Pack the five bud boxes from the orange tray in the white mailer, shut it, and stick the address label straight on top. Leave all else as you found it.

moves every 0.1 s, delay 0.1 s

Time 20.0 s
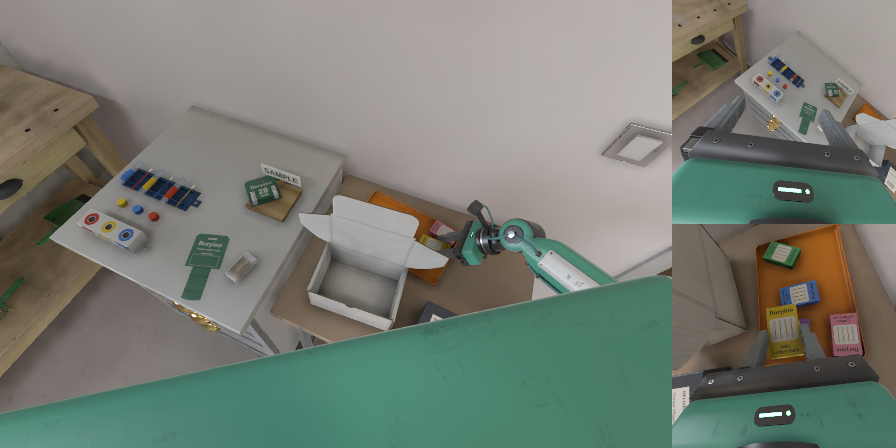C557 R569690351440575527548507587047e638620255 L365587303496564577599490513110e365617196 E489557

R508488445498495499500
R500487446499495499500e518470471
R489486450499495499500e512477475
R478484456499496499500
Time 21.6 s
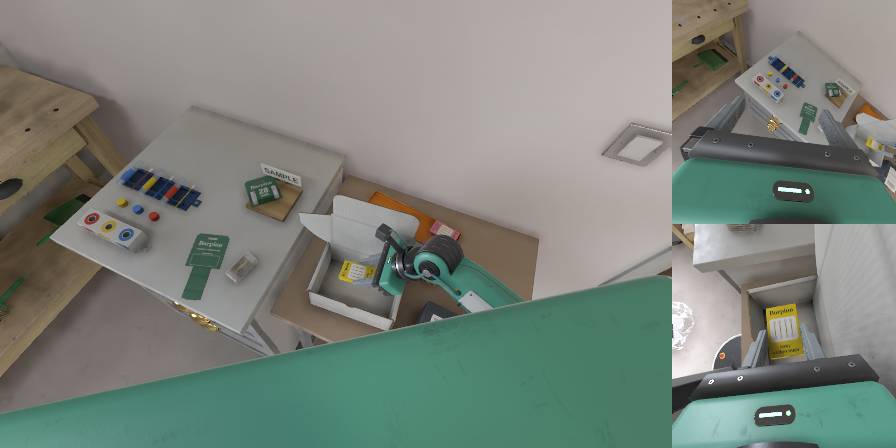C557 R512678332440577521534501594047e612643257 L365587303496564576599490513110e366617196 E489557

R492504505
hold
hold
R502499499
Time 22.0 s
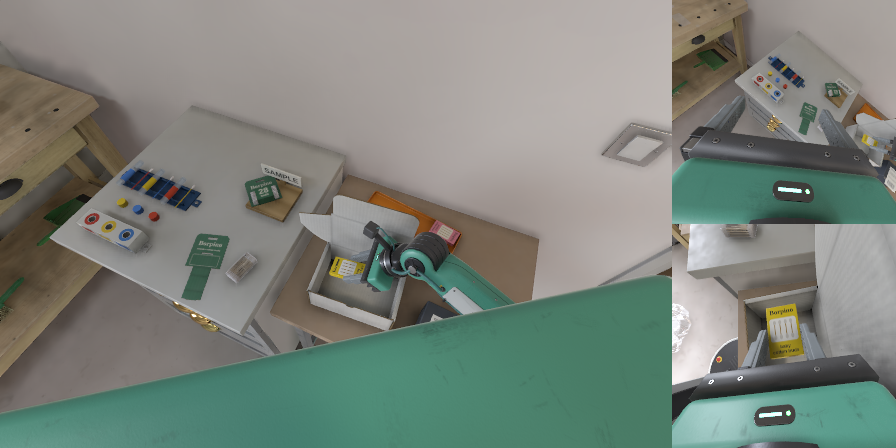C557 R509679334440577522534500594047e609644258 L365587303496564577599490513110e365617196 E489557

hold
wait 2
R502500499
hold
hold
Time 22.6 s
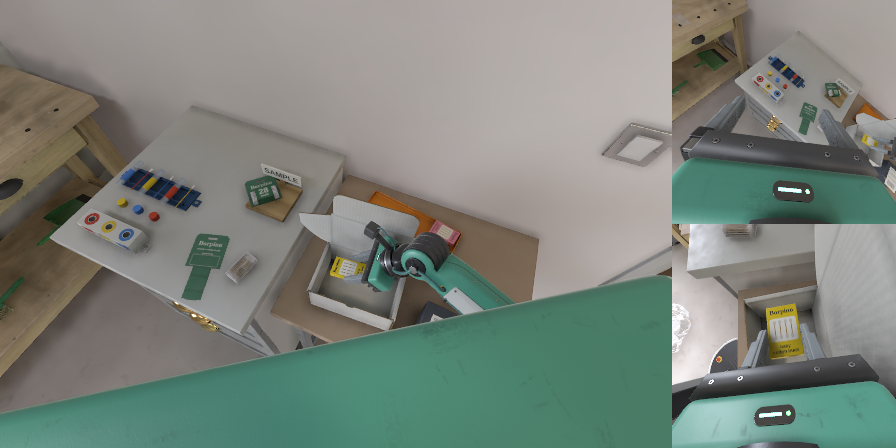C557 R509680334440577522534500594047e609644258 L365587303496564576599490513110e365617196 E489557

R501499499
hold
R500507499
R498520500
R497532500
R496539501
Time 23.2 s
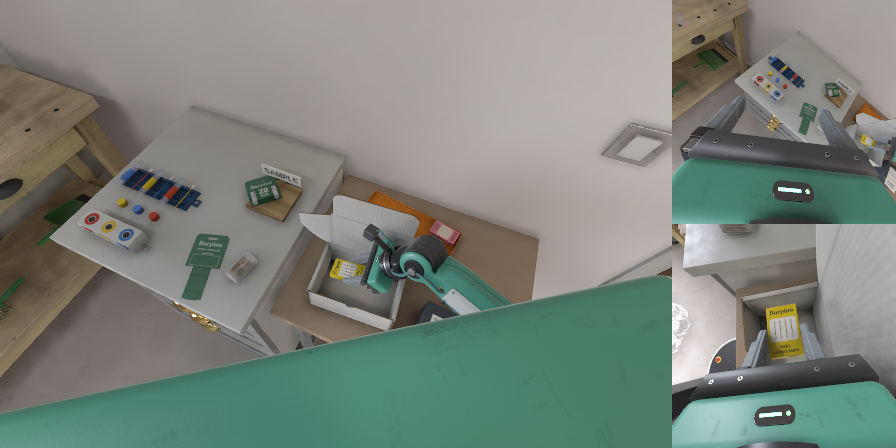C557 R509685334440577522534500594047e608645257 L365587303496564576599490513110e365617196 E489557

R496541501
R496539501
R498532500
R499521500
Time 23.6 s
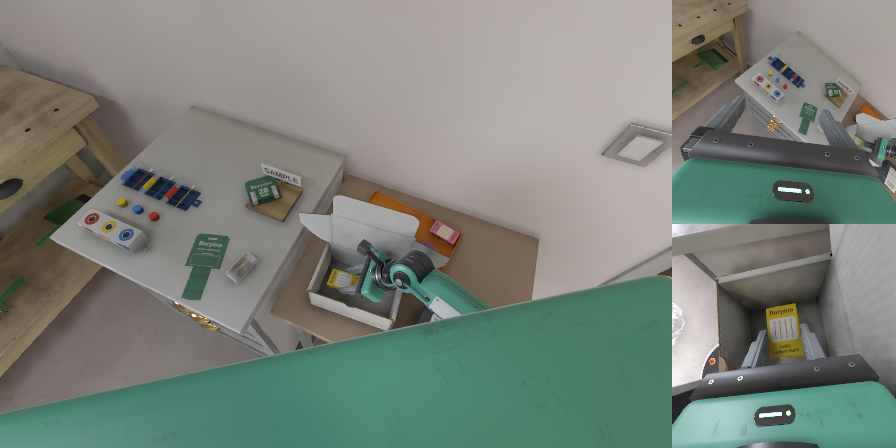C557 R507703335440577522534500594047e603647257 L365587303496564576599490513110e365617196 E489557

R500511499500500501513
R500504499
hold
hold
